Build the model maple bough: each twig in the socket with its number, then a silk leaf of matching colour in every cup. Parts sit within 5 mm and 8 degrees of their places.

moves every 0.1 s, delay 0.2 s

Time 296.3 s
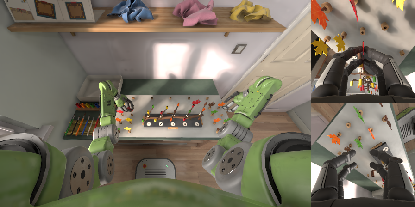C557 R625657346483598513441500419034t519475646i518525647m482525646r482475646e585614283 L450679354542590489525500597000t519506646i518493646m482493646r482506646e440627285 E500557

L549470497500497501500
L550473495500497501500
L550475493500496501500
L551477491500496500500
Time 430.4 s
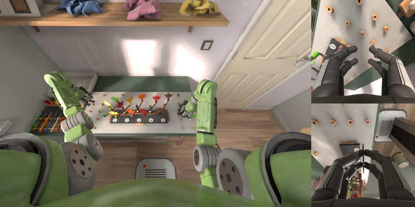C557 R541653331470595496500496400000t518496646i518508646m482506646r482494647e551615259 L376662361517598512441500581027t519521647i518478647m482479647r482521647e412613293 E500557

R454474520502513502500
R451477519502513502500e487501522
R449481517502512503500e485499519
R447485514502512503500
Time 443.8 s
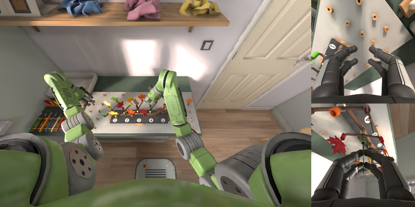C557 R491640346464591519450499413000t518495646i518508646m482508647r482495647e538623273 L376663361517598512441500581027t519521647i518478647m482479647r482521647e413614293 E500557

R502508498502500503500
R502507498502500503500
R503506498
R502504498
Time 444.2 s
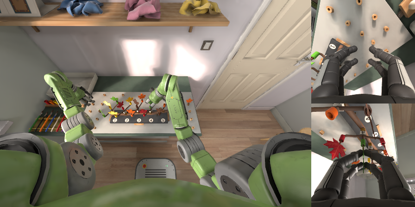C557 R491644346461589521450499413000t518495646i518508646m482507647r482495647e539627270 L376663361517598512441500581027t519521647i518478647m482479647r482521647e412614293 E500557

hold
R501500499
hold
hold
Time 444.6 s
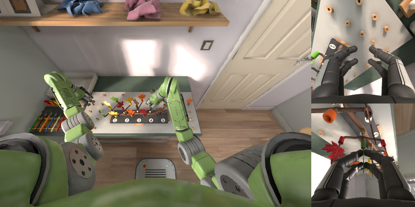C557 R491645346459588522450499413000t518495646i518508646m482507647r482495647e540628269 L376663361517598512441500581027t519521647i518478647m482479647r482521647e412614293 E500557

Rt500503498i500496498m500493497r500506497
Rt500501500i500499500m500499500r500501500
Rt500499500i500501500m500501500r500499500
Rt500498500i500502500m500502500r500499500
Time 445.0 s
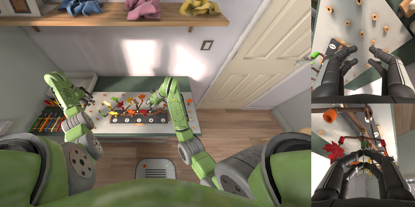C557 R491646346459588522450499413000t518494646i518508646m482508647r482494647e540628269 L376663361517598512441500581027t519521647i518478647m482479647r482521647e412614293 E500557

Rt500498500i500502500m500502500r500498500
Rt500497500i500503500m500503500r500497500
Rt500492500i500508500m500507500r500491500
Rt500487500i500513500m500512500r500486500
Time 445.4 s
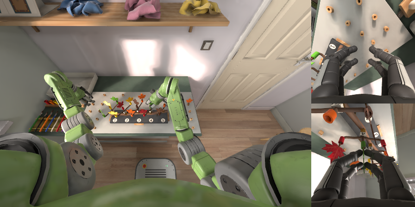C557 R491646346459589522450499413002t518492646i518510646m482510647r482492647e540628269 L376663361517598512441500581027t519521647i518478647m482479647r482521647e412614293 E500557

Ri500510500m500510500
Ri500505500
hold
Rr500499499
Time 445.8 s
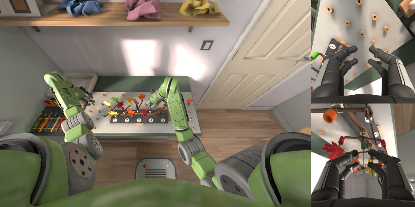C557 R491646346459589522450499413025t518480647i518521646m482520647r482480647e540628269 L376663361517598512441500581027t519521647i518478647m482479647r482521647e412614293 E500557

R501496499
R501489499
R502480499
R504471498500499500500
R512466499500498499500
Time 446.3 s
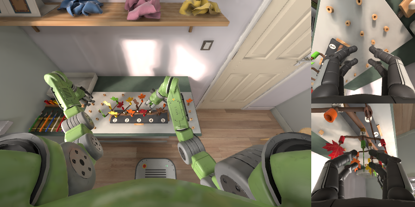C557 R491644346459589522450499413027t518479647i518521646m482522647r482479646e540628269 L376663361517598512441500581027t519521647i518478647m482479647r482521647e412614293 E500557

R526468500500497498500
R540475502500496498500
R551485504500495497500
R556493506499494497500
